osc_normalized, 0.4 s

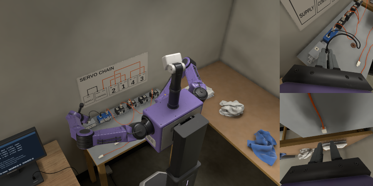R 333 -308 71, 0 -75 -67, 100 1 0, 26. L 531 352 166, 32 -60 -73, -89 -46 -2, 11. Base. Camera -698 775 1550, 60 -43 -67, -58 -81 0

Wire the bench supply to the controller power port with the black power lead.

[0.000, 0.000, 0.000, 0.000, 0.000, 0.000, 0.45, 0.024, -0.010, -0.049, -0.022, 0.007, 0.011, 1.00, 0.000, 0.000, 0.000]
